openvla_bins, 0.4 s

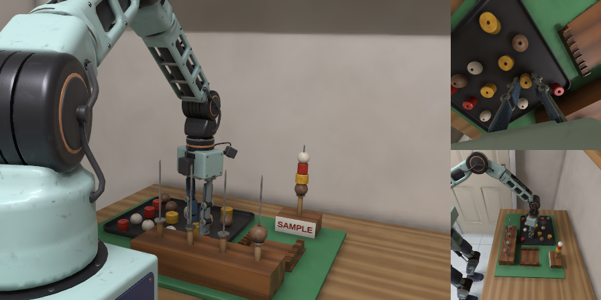R -64 173 1034, -4 98 21, 71 17 -68, 30. Base. Camera 1256, 3 -98 -22

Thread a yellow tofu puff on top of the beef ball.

134 80 109 128 127 128 50 128 128 128
